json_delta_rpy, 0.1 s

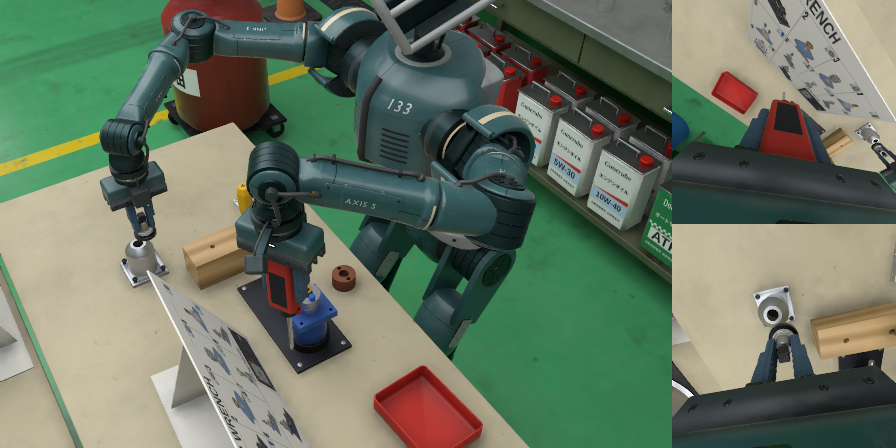R 551 -183 147, 0 -1 -100, -100 0 0, 19. L 488 299 372, -3 -1 -100, 49 -87 0, 42. Base. Camera 808 954 1163, -39 -62 -68, -85 53 -1

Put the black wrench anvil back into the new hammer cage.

{"right": {"position": {"x": -11.0, "y": 19.3, "z": 3.6}, "grip": 0.06}, "left": {"grip": 0.24}}
